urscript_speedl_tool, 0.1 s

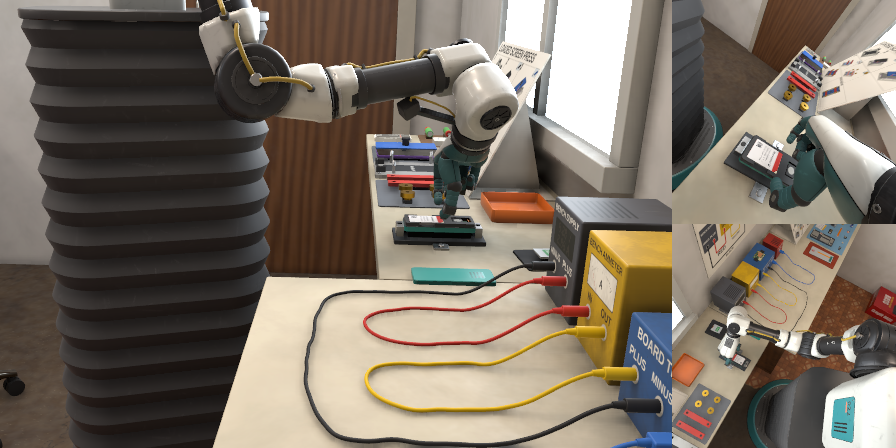R 172 315 1054, -10 99 2, 0 -2 100, 37, tips 15 11 113, 15 83 114, 6 44 74, -10 40 66, -22 39 59. Base. Camera 1144, 1 31 95, 100 -2 0

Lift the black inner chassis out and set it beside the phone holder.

speedl(in_tool([-0.009, -0.004, 0.046, 0.00, 0.00, 0.00]), a=5)
rq_move(155)
set_thumb([0.000, 0.000, 0.000])
set_index([0.000, 0.000, 0.000])
set_middle([0.000, 0.000, 0.000])
set_ring([0.000, 0.000, 0.000])
set_little([0.000, 0.000, 0.000])
set_base([0.000, 0.000, 0.00])
